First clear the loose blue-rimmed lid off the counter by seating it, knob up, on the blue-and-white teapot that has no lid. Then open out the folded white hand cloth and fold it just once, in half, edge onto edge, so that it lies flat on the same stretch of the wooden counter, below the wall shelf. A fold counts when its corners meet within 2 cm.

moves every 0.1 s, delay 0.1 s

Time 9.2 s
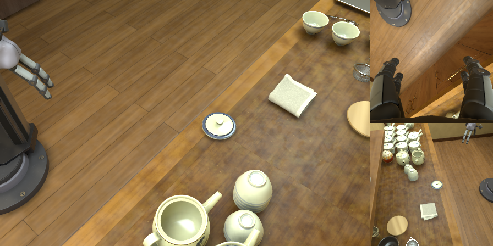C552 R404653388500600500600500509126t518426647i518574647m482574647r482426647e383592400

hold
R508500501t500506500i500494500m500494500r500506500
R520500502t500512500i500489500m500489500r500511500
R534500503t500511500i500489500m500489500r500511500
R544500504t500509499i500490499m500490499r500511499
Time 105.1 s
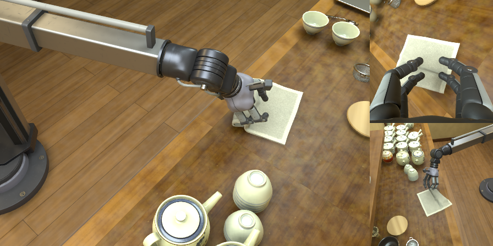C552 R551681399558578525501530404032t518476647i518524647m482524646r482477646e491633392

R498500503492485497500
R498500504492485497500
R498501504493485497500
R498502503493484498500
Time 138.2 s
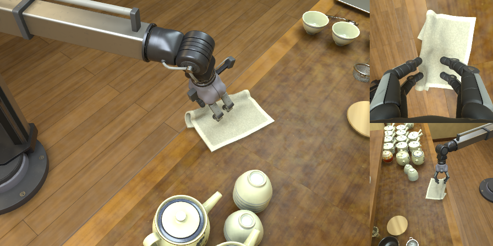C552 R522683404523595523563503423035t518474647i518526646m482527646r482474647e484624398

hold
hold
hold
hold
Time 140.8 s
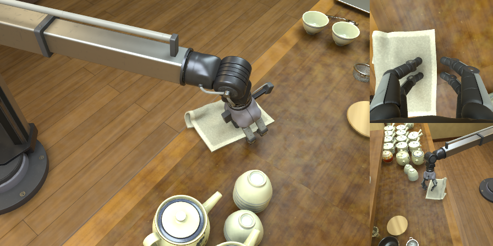C552 R545694392530594518550501413035t518474647i518526646m482526646r482474646e503636389

hold
hold
R500500500t500505500i500496500m500496500r500504500
R499500501t500506500i500495500
R499500502t500506500m500495500r500504500
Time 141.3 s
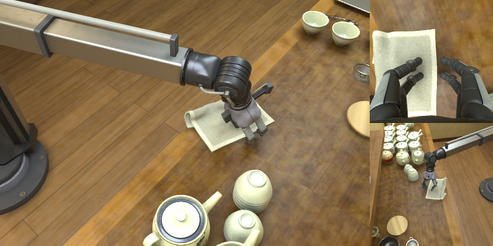C552 R545694392529594518550501413032t518477647i518524646m482525646r482475646e503636389

R499500502t500506500i500495500m500496500r500504500
R499500502t500506500i500495500m500496500r500504500
R499500502t500506499i500495500m500496500r500504500
R499500502t500506500i500495500m500496500r500504500
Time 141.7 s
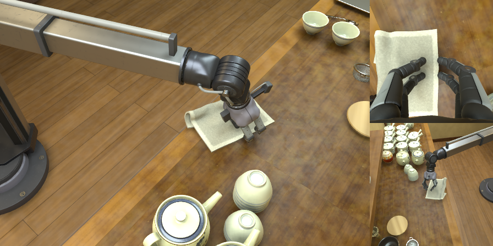C552 R545694393530594518550501413018t518484647i518518646m482520646r482480646e503636390

R499500502t500505500i500495500m500495500r500504500
R499500502t500504500i500495500r500504500
R499500502t500505500i500495500m500495500r500504500
R499500502t500505500i500495500m500495500r500504500
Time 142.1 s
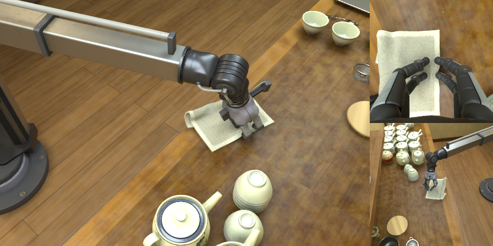C552 R544694394530594518550501413006t518490647i518513647m482515646r482484646e502636391

R499500502t500505500i500495500m500495500r500504500
Rt500505500i500495500m500495500r500504500
Rt500505500i500495500m500495500r500504501
Ri500494500m500495500r500504501
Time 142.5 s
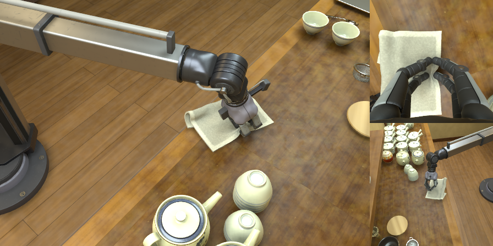C552 R544694394530594517550501413000t518495647i518509647m482510647r482488646e502636392

Rt500504499i500493499m500494500r500505500
Ri500491498m500493499r500506499
Rm500492499r500502499
Ri500492498m500492499
Rt500508496i500488494m500490495r500509496
Rt500517491i500476487m500478488r500523490
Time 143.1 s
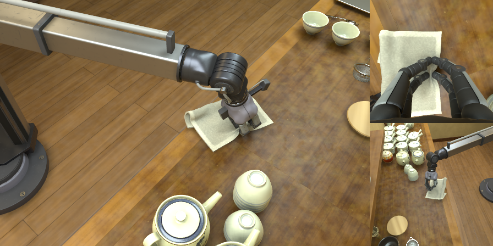C552 R544694394530594517549500413000t518495648i518507649m482507648r482487648e502636391

Rt500526484i500464476m500467478r500535480
Rt500530480i500458469m500461471r500541473
hold
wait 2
R499499503500499498500
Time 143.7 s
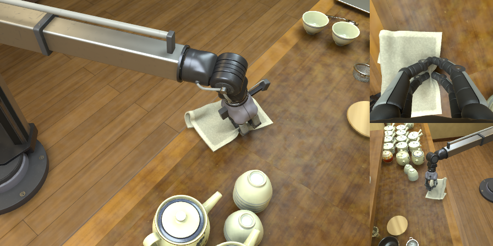C552 R544694395529594518550501413000t518498647i518507648m482506647r482489647e502636392

R498497507501497496500
R496496512502495496500
R496497514502494497500
R496498515501493498500
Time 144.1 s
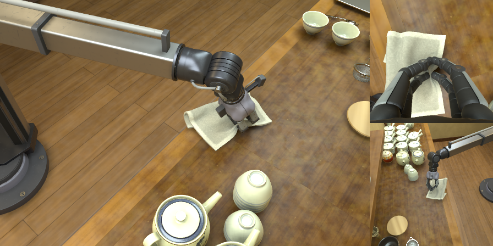C552 R542693399533592521555500416000t518498647i518507648m482506647r482489647e498636394

R496499515500493498500
R495499515500492499500
R495499515501492500500
R496499512501493500500
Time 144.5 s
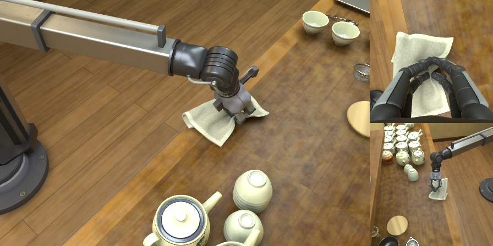C552 R540692406532591526564499423000t518498647i518507648m482506647r482489647e497636397

R497500509500495500500
R498500504500497500500
R500500501
hold
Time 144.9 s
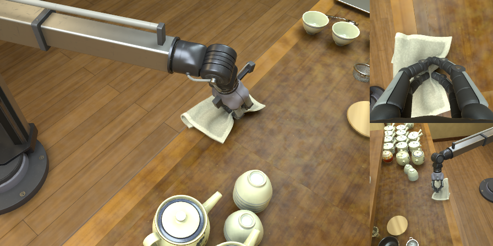C552 R539692408530591528568500427000t518498647i518507648m482506647r482489647e497636398

hold
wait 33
R497500503500499500500
R494499507500497500500
R491499510500496499500
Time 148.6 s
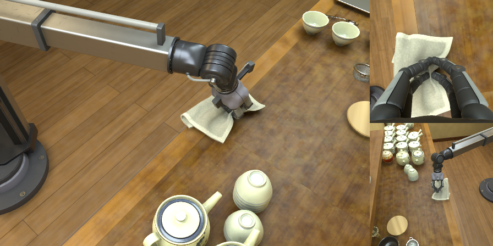C552 R538692409530591528569500428000t518498647i518507648m482506647r482489647e496636399

R489499511501496499500
R488499512501495499500
R489499512501495500500
R491499509501496500500
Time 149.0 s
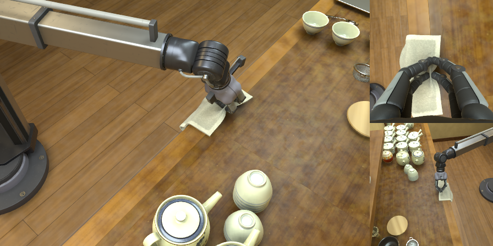C552 R533692414529591531574500433000t518498647i518507648m482506647r482489647e491636402

R493500506
R496500503500499500500
hold
hold
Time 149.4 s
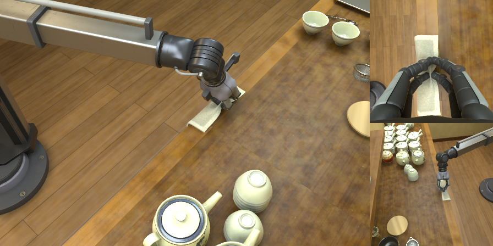C552 R531692416528590532575500434000t518498647i518507648m482506647r482489647e490636403

hold
hold
hold
hold
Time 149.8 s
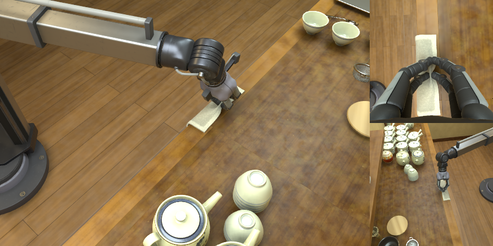C552 R531692416528590532575500434000t518498647i518507648m482506647r482489647e490636403

hold
hold
hold
hold
